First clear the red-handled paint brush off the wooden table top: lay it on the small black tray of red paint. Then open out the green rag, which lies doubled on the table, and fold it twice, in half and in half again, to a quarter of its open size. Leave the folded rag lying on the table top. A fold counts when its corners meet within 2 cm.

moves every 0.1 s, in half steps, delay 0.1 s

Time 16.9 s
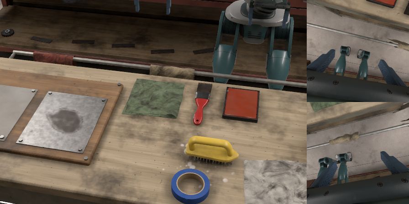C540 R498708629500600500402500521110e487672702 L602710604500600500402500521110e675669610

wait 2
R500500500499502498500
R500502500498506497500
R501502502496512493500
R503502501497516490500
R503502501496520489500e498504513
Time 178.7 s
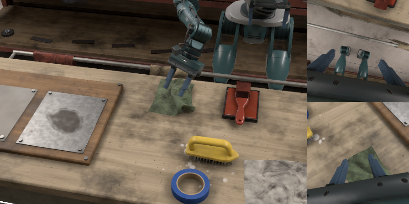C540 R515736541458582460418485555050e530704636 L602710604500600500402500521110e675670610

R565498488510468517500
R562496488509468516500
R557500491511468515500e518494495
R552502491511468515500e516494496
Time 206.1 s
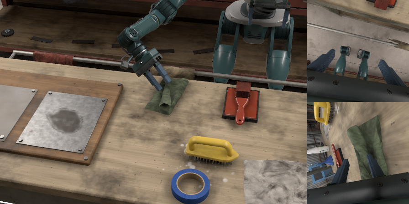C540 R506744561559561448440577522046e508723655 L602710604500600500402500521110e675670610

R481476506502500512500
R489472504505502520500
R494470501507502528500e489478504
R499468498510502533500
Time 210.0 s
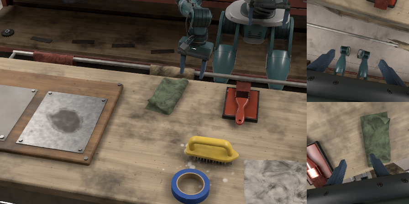C540 R529732558489599490406492533060e531700635 L602710604500600500402500521110e675669610

R458504492500470521500
R458504492500468521500
R458504492499468519500
R458506492501470518500
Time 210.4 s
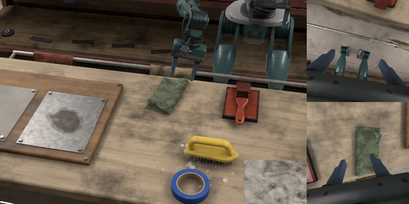C540 R520733556477596487403478511060e529699636 L602710604500600500402500521110e675669610

R458506492502470520500
R458504492500468521500
R458504492499468519500e470502512
R458504492499470519500
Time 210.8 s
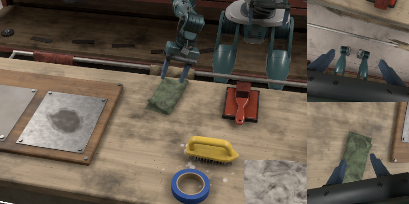C540 R512734555468593481407465489060e525701638 L602710604500600500402500521110e675669610

R460502491500470521500
R462506490502468520500
R466508492499468519500
R470512492498470517500
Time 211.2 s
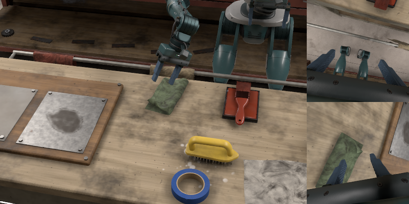C540 R503735553460588473418453468060e520702641 L602710604500600500402500521110e675670610

R476518491495470515500
R482524489492468514500
R486526492489468513500
R492524493491472512500
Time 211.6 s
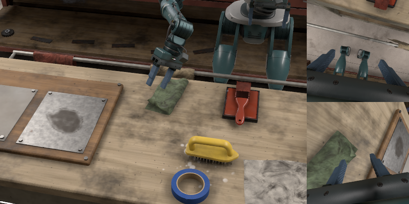C540 R498738551458582461433443453060e513706646 L602710604500600500402500521110e675670610

R494518494493478508500
R497512495496486505500
hold
R499502498498498501500
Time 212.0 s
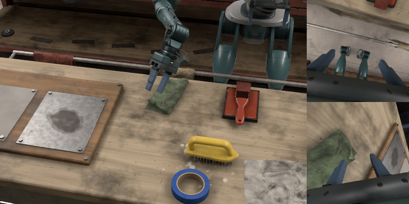C540 R497742550460577450445436446060e508710650 L602710604500600500402500521110e675670610

hold
hold
R497510499
R496520498
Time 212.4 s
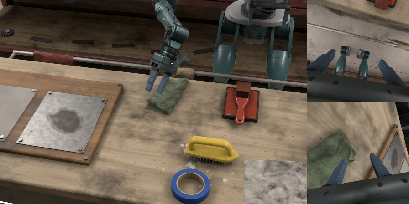C540 R497743549460576449446436446060e508710651 L602710604500600500402500521110e675670610

R495524496
R493522492
R490512490
R489504488
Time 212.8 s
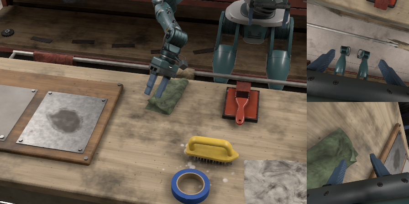C540 R495747548460576449446436446060e509712650 L602710604500600500402500521110e675670610

R488496486
R488494486
R489492488
R490488490
